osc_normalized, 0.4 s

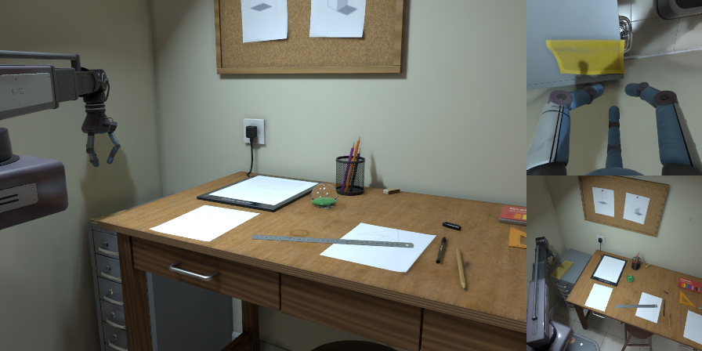R 628 391 825, 0 0 -100, -79 61 0, 36, tips 0 -26 146, 23 13 146, -23 13 147. Camera -337 -832 1112, 82 52 -23, 53 -85 -2

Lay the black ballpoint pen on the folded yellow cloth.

[0.000, 0.000, 0.041, 0.000, 0.000, 0.000, 0.49, 0.000, 0.000, 0.000, 0.000, 0.000, 0.000, 0.000, 0.000, 0.000]
